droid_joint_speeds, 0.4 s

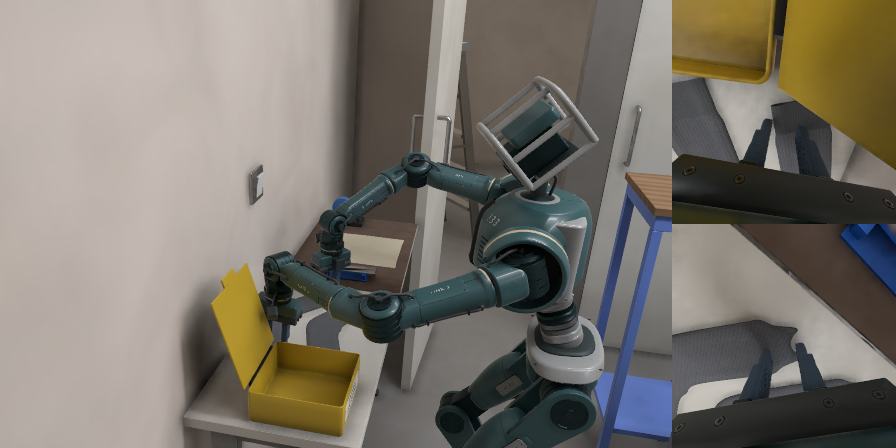R joints 101 12 -124 70 -66 63 -95, 549 -73 26, 1 3 -100, -59 -81 -4, 30. L joints 73 30 -71 63 71 -91 118, 596 234 30, 5 0 -100, 100 -4 5, 30. Torso joints 328. Base. Camera 145 1406 845, 24 -90 -37, -96 -27 3

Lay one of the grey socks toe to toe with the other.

[-0.09, -0.03, -0.02, -0.06, -0.03, -0.05, -0.01, 0.73, -0.07, -0.02, -0.01, -0.05, -0.03, 0.07, -0.03, 0.72, -0.001, 0.000, 0.000, 0.000]
